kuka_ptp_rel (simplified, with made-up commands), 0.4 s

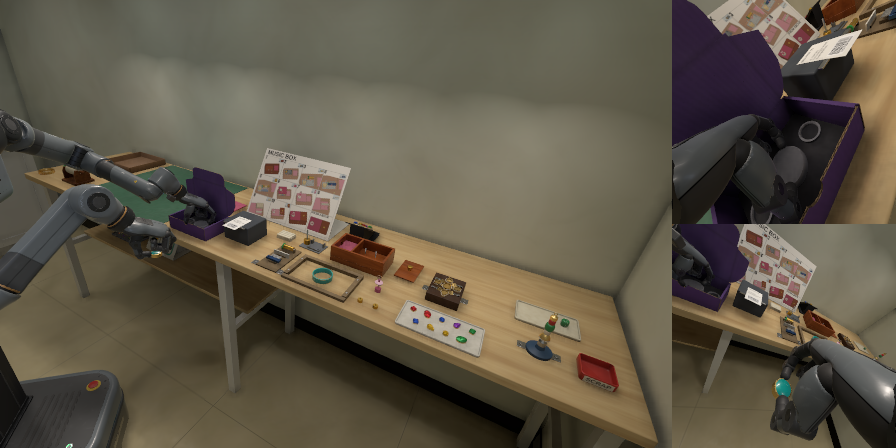R joints 15 25 -26 127 20 -89 24, 518 -103 141, 1 4 -100, 94 35 2, 12, tips 18 26 108, 25 64 109, 6 45 63, -14 43 57. L joints 19 60 -41 106 22 -62 70, 584 317 19, 0 -1 -100, -95 -32 0, 32, tips 17 -14 112, 27 -79 113, 6 -45 63, -14 -43 56. Torso joints 677. Base. Camera 745 -977 670, 27 85 -45, 96 -26 7

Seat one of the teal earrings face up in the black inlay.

R: GRIP(0.0)
L: PTP_REL {A1 0.05, A2 0.17, A3 0.17, A4 0.26, A5 0.25, A6 -0.22, A7 -0.09}
L: GRIP(16.2)
L: SET_thumb({thumb_x -1.2, thumb_y 4.8, thumb_z 0.3})
L: SET_index({index_x 0.5, index_y -5.2, index_z 1.7})
